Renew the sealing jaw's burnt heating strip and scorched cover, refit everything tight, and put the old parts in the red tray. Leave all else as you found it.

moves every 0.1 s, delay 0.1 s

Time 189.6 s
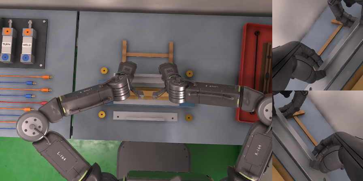C584 R526787295501600494477506597008t513529605i520552606m505548606r492535547l482535543e602721259 L493787296498600494472493404008t513472604i520449605m506453606r491465547l482465542e419726247

R500506484 L500507484
R500505493
hold
Rt499514496m500493497r500501500
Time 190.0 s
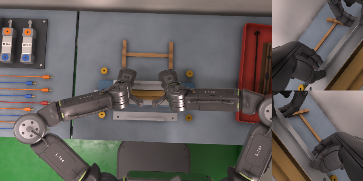C584 R526788290501600493477507597008t513529605i520552606m505548606r492535547l482535543e603720259 L493788291498600494472493404008t513472604i520449605m506453606r491465547l482465542e417727245

hold
L501499499
R501500499 L501500499
R501504499 L501504499
R501508499 L501508499
R501508499 L501508499
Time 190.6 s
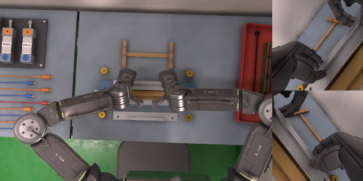C584 R526789290501600493477507597008t512529605i520552606m506548606r492536547l482535543e603720259 L493789291498600493472493404008t513472604i520449605m506453606r491465547l482465542e417727245

hold
hold
hold
hold
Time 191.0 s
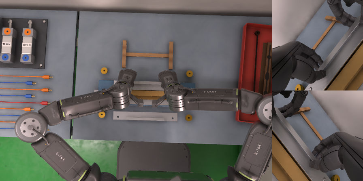C584 R526791290501600493477507597008t512529605i520552606m506548606r492536547l482535543e602722260 L493791291498600493472493404008t513472604i520449605m506453606r491465547l482465542e418728245

R500504499 L500504499
R500509499 L500509499
R501511499 L500511499t499488496m499505498r500499500
R501509499t499510496i499495498m499495497 L501509500t499491497i499504498m499504498
R501505499t500504499i500498499m500498499 Lt500497499i500501499m500501499
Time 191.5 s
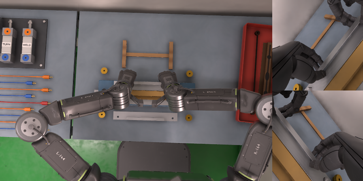C584 R526793290501600493477507597008t512529605i520552606m506548606r492536547l482535543e602723260 L493793291498600493472493404008t513472604i520449605m505453606r491465547l482465542e418730246

Rt500499500i500501500m500501500 Lt500501500i500499500m501500500r500501500
Rt500499500i500501500m500501500 Lt500501500i500499500m501499500
Rt500498500i500502500m500502500 Lt500502500i500498500m500498500
Rt500498500i500503500m500503500 Lt500502500i500497500m500497500
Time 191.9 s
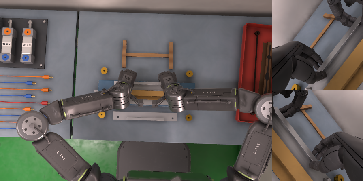C584 R526794290501600493477507597012t513527605i520553606m506549606r492536547l482535543e602724260 L493795291498600493472493404012t513474605i520448605m506451606r491465547l482465542e418730246

Rt500494500i500505500m500507500r500499501l500500501 Lt500505500i500495500m500493500r500500501l500500501
Rt500493499i500505500m500507499r500500503 Li500497500m500493500r500501503l500501503
Ri500502500r500499504l501498504 Lr500499504l500502505
Rt500498500i500499500r500497504l500499503 Lt500501500r500501505l500501503
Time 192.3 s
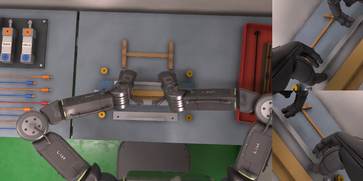C584 R526795290501600493477507597023t513521605i520558606m506556606r492536549l481535544e602724260 L493795291498600493472493404022t513478605i520443605m506445606r492466549l482466544e418730246

R501494499t500501500m499500500r500498503l500499505 L500494498e501494499
R501486499r500499503 L500486499t500499500r500501503l501500501
R504480500501498500500t500496500i500506500m499506500l500500501 L497479500500502500500t500505500i500495500m500495500l500500502
R511478503501495500500t500493500i500508500m500508500r500500502l501500501 L490477504501504499500t500507500i500492500m500492500r500500502
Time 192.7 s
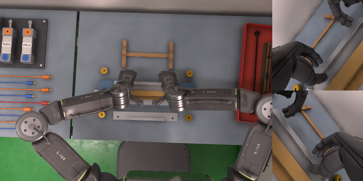C584 R526792290501600493477507597023t513521605i520557606m505557605r492533553l482533549e602723260 L493792291498600493471493404023t513478605i520443605m506443606r492467554l482467547e418729246

R524482509502490500500r500500502e528492485 L477481510502510499500t500507500l500500501
R540488515502483500500e544499478 L462489518502517499500l501500501
R551497519503478501500e554507472 L451497523503522499500
R555505520503477502500e552514471 L447505525503523498500
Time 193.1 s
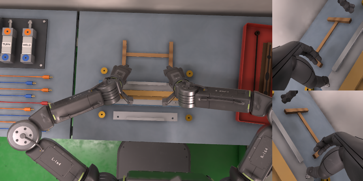C584 R534787293502600495465505593038t512514605i520565606m505565605r492533555l482533549e610721256 L484787295498600495459495409037t513485605i520436605m506436606r492467555l482467549e413728239

R552515519504478502500 L451514523504522498500l500500501
R545524517503481501500 L457524520504519498500
R535527513503485501500 L467527515503515499500
R524522508502491501500 L477522510502510500500l500501501
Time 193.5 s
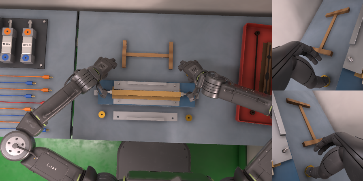C584 R550792300501600499443501582038t512514605i520565606m505565605r492533556l482533549e626726247 L469792302500600499439499421038t513486605i520435605m506435606r492467555l482467550e406734231

R514513504501495500500 L487513505
hold
R502502499
hold
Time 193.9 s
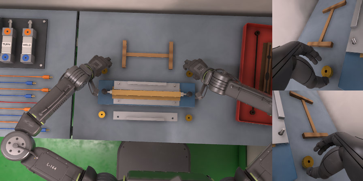C584 R555797302500600500438500579038t512514605i520565606m505565605r492533556l482533549e630730245 L464797304500600500434500425038t513486605i520435605m506435606r492467555l482467551e405737230

R500500499
hold
R500500499 L501501499
R500507499 L501508499500501500500
R500514499500500501500 L501515499
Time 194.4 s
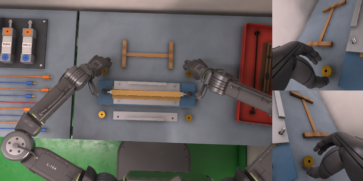C584 R555797302501600500438500579038t512514605i520565606m505565605r492533556l482533549e630730245 L464797304500600500434500425038t513486605i520435605m506435606r492467555l482467551e405737230

R500517499 L501517499500501499500
R500515499 L501514499
L500509499
R500504498 L500504499
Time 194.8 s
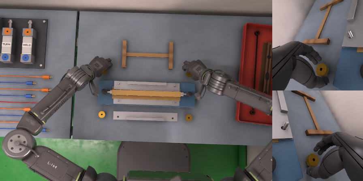C584 R555802302500600500438500579038t512514605i520565606m505565605r492533556l482533549e629733246 L464802305500600500433500426038t513486605i520435605m506435606r492467555l482467551e405739230

hold
Rt500504500i500497500m500497500 Lt500497500i500503500m499504500
Rt500506500i500494500m500495500 Lt500495500i500505500m499506500
Rt500506500m500495500 Lt500495500m500506500
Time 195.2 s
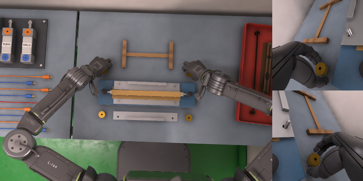C584 R555803301500600500438500579035t513516605i520563606m505563605r492533556l482533549e629734246 L464803305501600500433500426035t513485605i520437605m505437606r492467555l482467551e405739231

Rt500505500i500494500m500495500 Lt500495500i500505500m500506500
Rt500505500i500494500m500495500 Lt500496500i500505500m500506500
Rt500505500i500494500m500495500 Lt500496500i500505500m500506500
Rt500501500i500498500m500499500 Lt499500500i500505500m500501499
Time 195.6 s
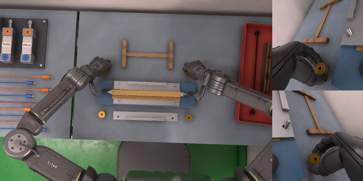C584 R555803301500600500438500579024t512521605i520557606m505558606r492533556l482533549e629734246 L464803305500600500433500426024t513480605i520443605m505444606r492467555l482467551e405739231

Rt501506498i500497499m500498499r500500499 Lt500497499i500501500m500502499
Rt501511497i499495498m500497498r500500498l500500498 Lt500491498i499502499m500504498r500499499l501500499
Rt501514496i499494498m500495498r500500497 Lt501487497i499503499m500506498r500500497l501500498
Rl500500498 Lt501490498m500505498
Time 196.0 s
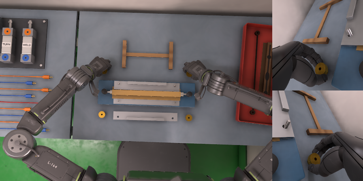C584 R555803301500600500438500579022t513522604i520556606m505557605r492533554l482533548e629734246 L464803305500600500433500426023t513480605i520444605m505445605r492466555l482467550e405739231

Ri499493498m500494498r500500498l500500498 Ll501500498
Rr500500498 Lm500506498r500500498l501500498
Rt502512497r500500498l500500498 Lt501490498r500500498
Li500504499r500500498l500500498
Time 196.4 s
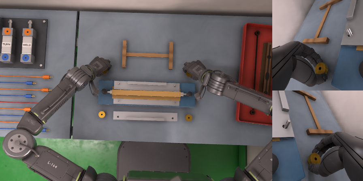C584 R555803301500600500438500579021t512522604i520556605m505557605r492533551l482533546e629734246 L464803305500600500433500426022t513479604i520444605m505445605r492467552l483467547e405739231

Rr500500498l500501498 Lr500500498l500500498
Li499505499r500500498
R501497499 L501497499t500489497r500499498l500500498
R501493499r500501498l500501499 L501493499l500499498
